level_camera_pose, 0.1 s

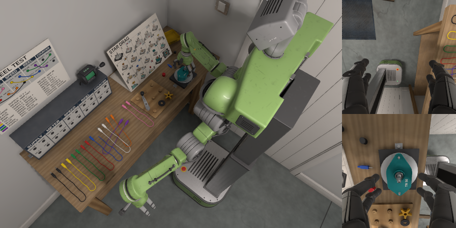R 134 1217 963, 0 100 0, 79 1 -61, 84, tips 18 -50 147, 18 50 147, -18 50 147, -18 -50 147. L -94 1119 166, 0 100 1, -79 -1 62, 126, tips 18 74 147, 18 -74 147, -18 -74 147, -18 74 147. Base. Camera 1309, 4 88 47, 100 -4 0
R533804491500600500579501439084t500500500i500500500m500500500r500500500 L476780291500600501421499562126t500500500i500500500m500500500r500500500 B500500500

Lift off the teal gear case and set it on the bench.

R534804491500600500579500438085t500498500i500502500m500502500r500498500
